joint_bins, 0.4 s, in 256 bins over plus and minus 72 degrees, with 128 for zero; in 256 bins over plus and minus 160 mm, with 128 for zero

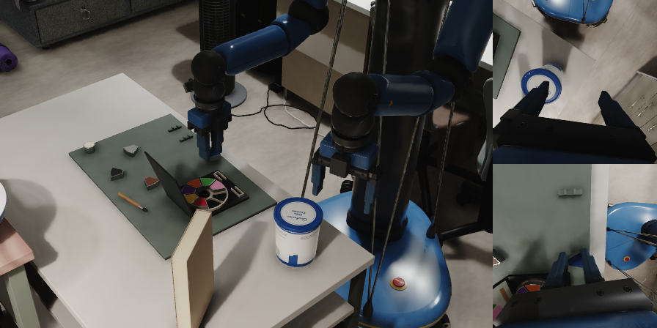R joints 17 -13 106 0 -93 -91, 341 -295 35, 0 0 -100, -96 27 0, 29. L joints -16 13 100 0 -114 16, 488 95 168, 0 0 -100, 0 100 0, 94. Torso joints 676. Base. Camera 1441 424 1004, -69 -39 -61, -50 87 1

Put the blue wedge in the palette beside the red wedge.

120 134 134 128 116 162 65 128 128 128 128 128 128 255 128 128 128 128
